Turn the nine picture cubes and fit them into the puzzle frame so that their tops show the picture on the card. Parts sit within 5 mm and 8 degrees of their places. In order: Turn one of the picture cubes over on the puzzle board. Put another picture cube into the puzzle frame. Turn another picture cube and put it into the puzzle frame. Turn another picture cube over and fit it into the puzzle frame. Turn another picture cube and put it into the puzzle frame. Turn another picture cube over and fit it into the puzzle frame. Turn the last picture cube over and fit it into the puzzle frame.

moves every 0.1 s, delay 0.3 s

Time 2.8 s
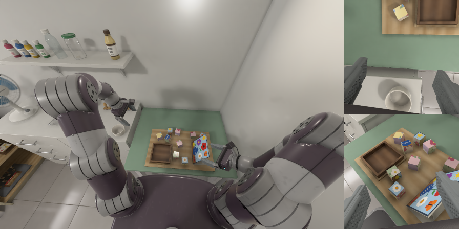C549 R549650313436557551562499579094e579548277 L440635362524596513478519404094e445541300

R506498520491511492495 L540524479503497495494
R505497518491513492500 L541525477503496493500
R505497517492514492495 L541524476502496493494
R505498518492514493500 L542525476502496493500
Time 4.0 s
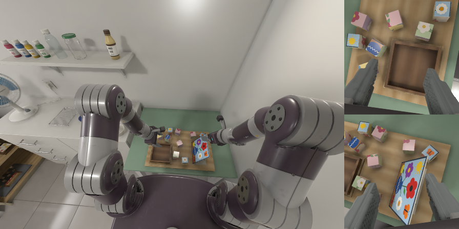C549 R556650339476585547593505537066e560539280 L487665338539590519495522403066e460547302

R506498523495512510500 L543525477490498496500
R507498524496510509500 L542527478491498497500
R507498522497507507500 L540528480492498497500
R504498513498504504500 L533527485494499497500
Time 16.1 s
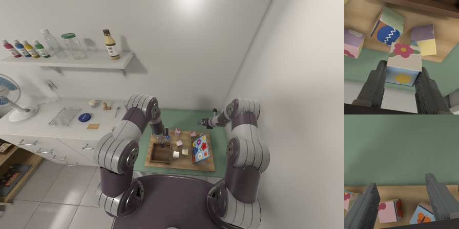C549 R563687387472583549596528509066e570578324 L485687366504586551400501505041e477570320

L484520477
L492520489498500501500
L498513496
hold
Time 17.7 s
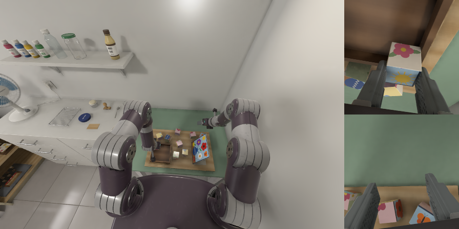C549 R563687387472583549596528509066e570578324 L472702349504589545400501507041e470580324

hold
L499500500
hold
R501499501 L499500500500500500510
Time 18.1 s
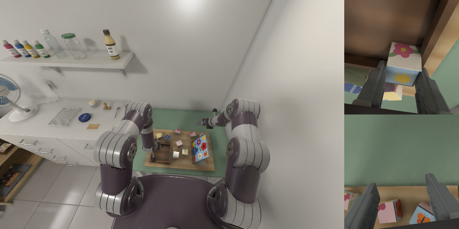C549 R563687387472583549596528509066e570579325 L472705350504589545400501507041e470583325

R508499510500498496500 L499500500500500500508
R515499519500495492500 L499497500
R519500514500492489500 L499486499
R521501502500490487500 L500474500500500500505
R518502488499488486500 L501465506500503496500
R513502478499487486500 L503463514500506492517
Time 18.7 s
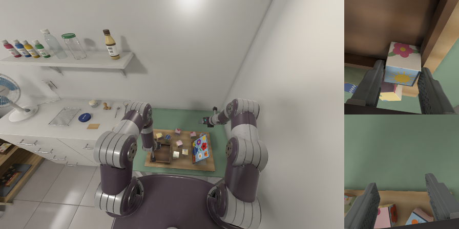C549 R566687391475584547597522512066e571580326 L472704350504589545400501507049e470583325

R511502472499486487500 L504472526500509489500
R512501470498485489500 L505484532500512491500
R513500470498484492500 L502493522503523502500
R514499470499483496500 L500498508508534513500
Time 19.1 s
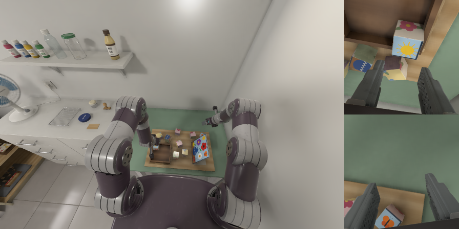C549 R573688389483589543596504529066e572579325 L473692353510589545401506511049e465571320

R514497468500482499500 L500499499511540519500
R512496469500482502500 L500498498512541520500
R503496473501482504500 L500499499511541520500
R493497478502482506500 L500499500511541520500
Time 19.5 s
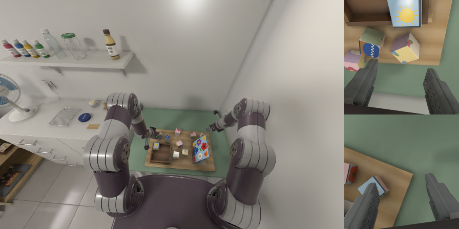C549 R579688376484591538586494550066e576575320 L474688362523587543410503542066e460569321

R483499488503483508500 L499500500511541521500
R476503497504485509500 L499499499511541521500
R474511503503488508500 L500499499511541520500
R477515505503491506500 L500499499511541520500
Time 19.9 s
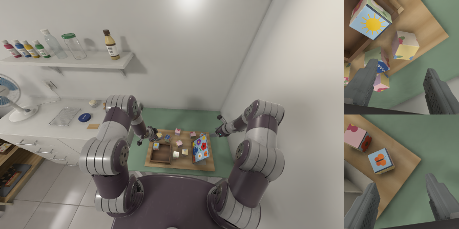C549 R581687366470589534570496571066e583574316 L474688362524587543453472584066e459570319

R486511504 L499499500512541520500
L500499502511539518500
L502498514506528507500
L505498528501516496500
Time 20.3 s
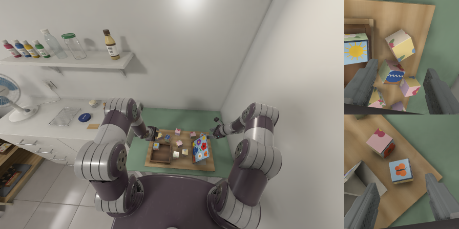C549 R571691366455584531556500583066e583580319 L474688362523587542519453586066e459571316

L505500533498509492500
L504500528498505493500
L502499516499502496500
hold
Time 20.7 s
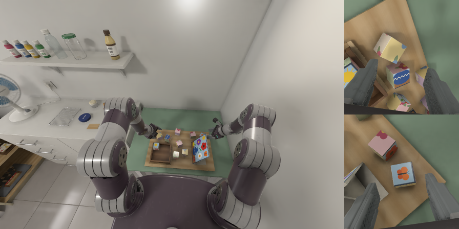C549 R570692367454583532556499583066e583582320 L476687369531586540557449565066e457572321

hold
hold
hold
hold
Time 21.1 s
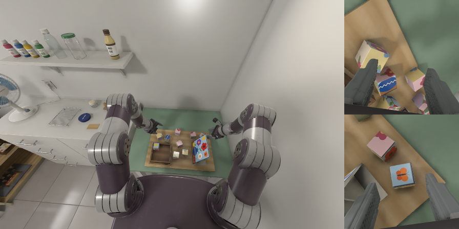C549 R570692366454583531556500583066e583581319 L477688376538585536557447563066e455574326

R499499500
R500499500
hold
L500499499
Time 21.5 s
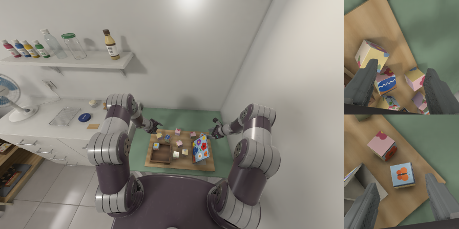C549 R570692367454583531556500583066e583582319 L477688376538585537557447563066e455575327

hold
hold
R498507501500499500500
R496516502
R494521503499499500500
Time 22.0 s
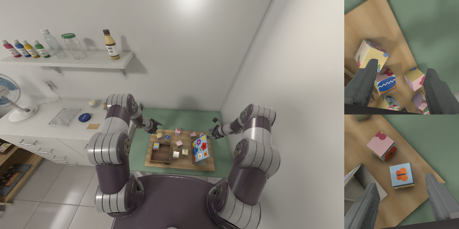C549 R570692367454583531556500583066e583582320 L477687376538585537557447563066e455574327

R493520504500499500500
R491519505
R490517505
R492513504
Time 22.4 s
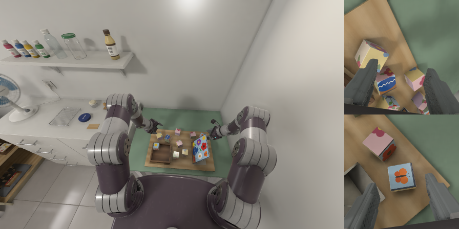C549 R569699368453583530554501584066e583587322 L477687376538585537557447563066e455574327

R494509502
hold
hold
hold
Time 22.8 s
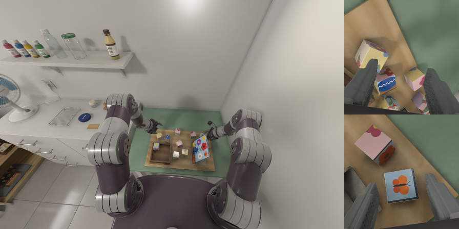C549 R565706370453583530554500584066e581594325 L477687376538585537557447563066e455574327

R500499499500500500460
R500500500500500500460
R499500500500500500460
R499499499500500500490
R499499499500500500490
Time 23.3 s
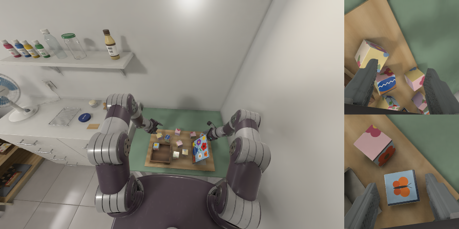C549 R565706371453583530554500584058e581595325 L477687376538585537557447563066e455574327

R500499499500500500490
hold
hold
hold
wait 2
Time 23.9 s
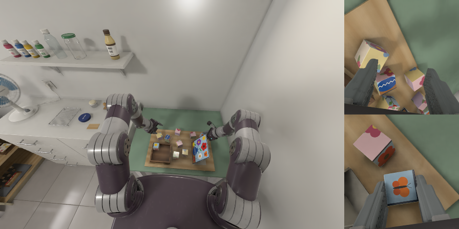C549 R565707371453583530554500584041e581595325 L477687376538585537557447563066e455574327

hold
hold
R500499498
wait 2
R499499499
R500497499500500500504
R508485501
R516471503
R517459506500499500500
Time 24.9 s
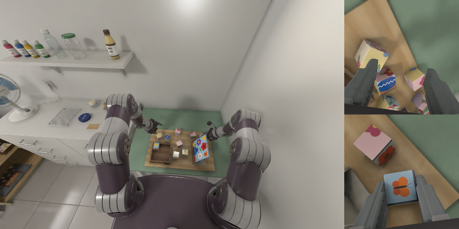C549 R565706370453583530554500584041e581595325 L477687376538585537557447563066e455574327

R511455509500498500500
R488465515500495499500
R463479520500493499500
R448491521500493500500
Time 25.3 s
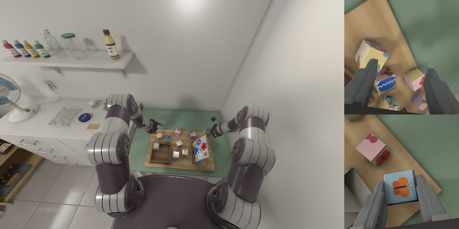C549 R571694373453583530554500584041e583588323 L477687376538585537557447563066e455574327

R445496520500493500500
R446498519500492500500
R446498519500492500500
R445498516500492501500
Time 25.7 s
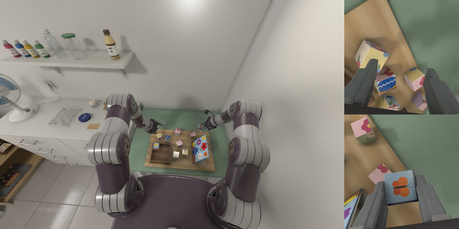C549 R556687381452584525546500589041e574582325 L477688376538585537557447563066e455574327

R444498510501492501500
R447497494501493501500
R451497476501493500500
R458496462500492500500
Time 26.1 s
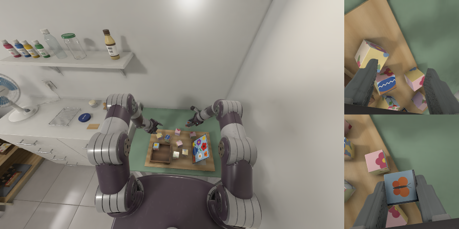C549 R533687388449584518535501594041e560586330 L477687376538585537557447563066e455574326

R464496454500492501500
R467497451500492501500
R468498450500492501500
R468498450499491501500
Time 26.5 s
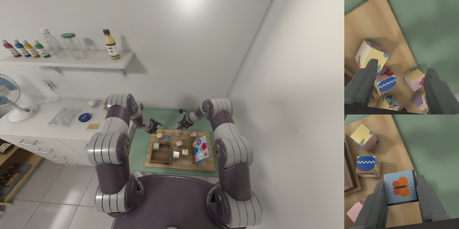C549 R514686378448584514525499597041e548582328 L477687376538585537557447563066e455574326

R469499451499492501500
R473510457500493501500
R479522466500494501500
R488528480
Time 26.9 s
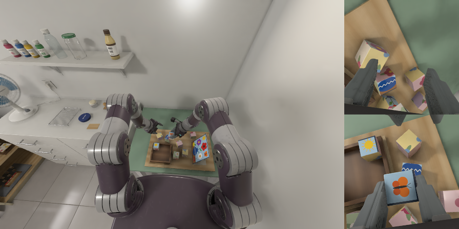C549 R500685358446584508514499599041e540575321 L477688376538585537557447563066e455574327

R497526493500499501500
R501516498
hold
hold
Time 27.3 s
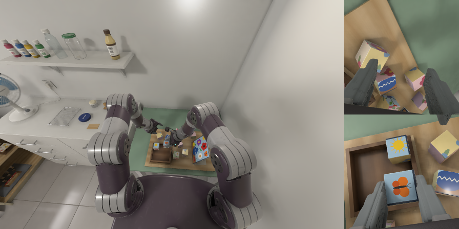C549 R493694346445583504507500600041e533579319 L477687377538585537557447563066e456575327

hold
R502500499500499500500
R503502500499498500500
R502503500
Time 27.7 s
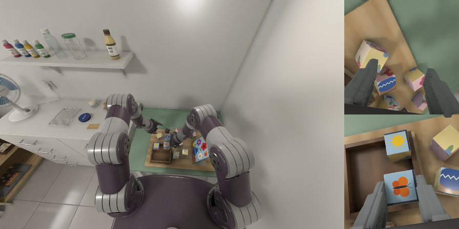C549 R493697346444583504507500600041e533583320 L477687376538585537557447563066e455574327

R501505499
R501508498
R501510499
R502511500
